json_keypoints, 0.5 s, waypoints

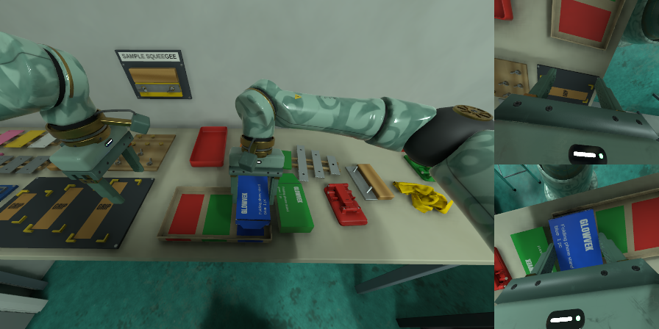R 433 -10 902, -33 4 -94, 0 100 4, 76. L 432 261 961, 1 0 -100, -100 2 -1, 74. Base. Camera 210 2 1238, 71 1 -71, 1 -100 0
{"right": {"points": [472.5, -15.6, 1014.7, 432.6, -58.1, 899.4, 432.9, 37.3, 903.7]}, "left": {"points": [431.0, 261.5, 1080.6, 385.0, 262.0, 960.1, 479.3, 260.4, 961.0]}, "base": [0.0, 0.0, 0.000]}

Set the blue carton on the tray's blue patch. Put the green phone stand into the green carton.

{"right": {"points": [452.9, -23.8, 998.8, 423.6, -56.0, 878.8, 422.9, 30.4, 887.2]}, "left": {"points": [430.5, 261.6, 1081.0, 384.6, 262.1, 960.5, 478.9, 260.6, 961.5]}, "base": [0.1, -0.1, 0.000]}
